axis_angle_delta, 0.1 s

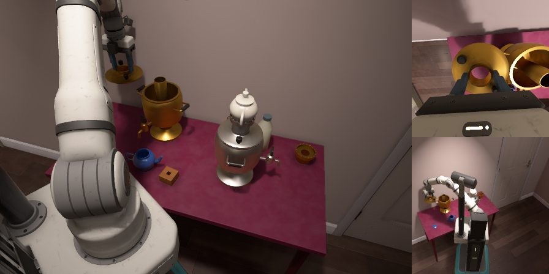R 409 548 271, 0 0 -100, 53 -85 -1, 58. Base. Camera 8 -346 785, 50 53 -69, 73 -68 1

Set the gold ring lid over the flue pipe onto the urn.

position: 1.7 -4.0 3.0; rotation: -0.02 -0.05 1.00 10.0; gripper: 4.8
base: 0.0 0.0 0.0
